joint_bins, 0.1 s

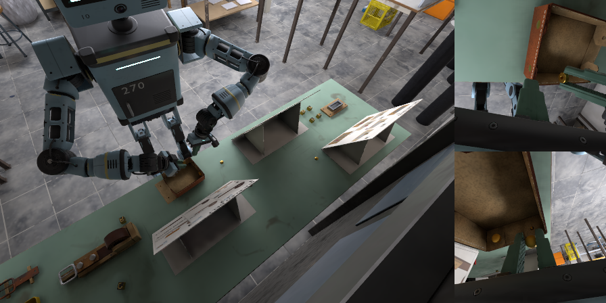R joints 69 32 -85 101 86 -51 -35, 374 7 874, -13 63 -76, -99 -10 8, 17. L joints 94 40 -111 119 71 -48 -90, 354 84 887, 3 -38 -93, 10 -92 38, 0. Torso joints 499. Base. Camera 928 -102 1795, -46 30 -83, 50 86 3

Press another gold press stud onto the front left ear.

128 128 128 128 128 128 128 1 128 128 128 128 128 128 128 0 128 128 128 128
